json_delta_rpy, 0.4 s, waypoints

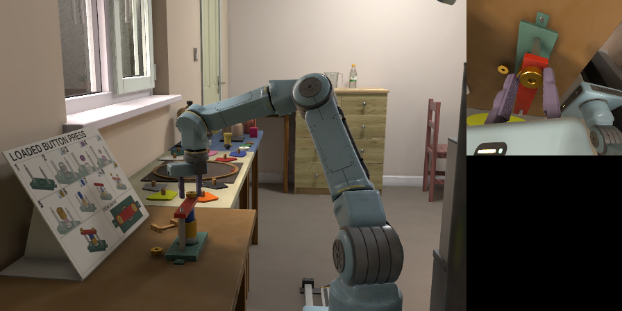R 472 -327 138, 0 0 -100, -87 -50 0, 37. Camera 216 930 491, 12 -97 -19, -99 -12 -1

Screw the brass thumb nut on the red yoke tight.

{"arm": {"position": {"x": 2.7, "y": -3.3, "z": -0.1}, "rotation": {"roll": 0.0, "pitch": 0.0, "yaw": 9.8}, "grip": 0.36}}
